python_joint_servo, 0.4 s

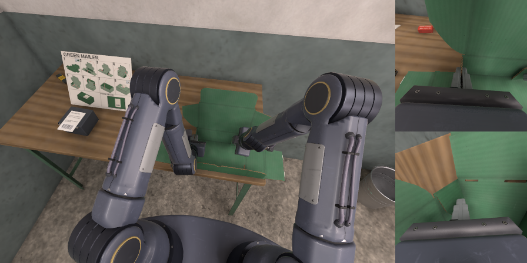R joints -15 57 -10 106 31 -9 66, 535 -80 845, 45 17 -87, -89 6 -45, 0. L joints -16 68 -9 120 18 -67 -12, 523 109 861, 87 0 -50, 0 -100 0, 2. Torso joints 578. Base. Head 10 54. Camera 45 13 1582, 58 10 -81, 17 -98 0
right.servo_j([-0.263, 0.995, -0.170, 1.853, 0.542, -0.165, 1.152])
right.gripper.move(0.000)
left.servo_j([-0.275, 1.183, -0.151, 2.101, 0.321, -1.164, -0.203])
left.gripper.move(0.002)
torso.move(0.578)
base.move(0.000, 0.000, 0.000)
head.move(0.175, 0.944)

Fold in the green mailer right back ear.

right.servo_j([-0.288, 1.003, -0.194, 1.845, 0.495, -0.162, 1.218])
left.servo_j([-0.271, 1.198, -0.151, 2.091, 0.317, -1.171, -0.199])
left.gripper.move(0.000)
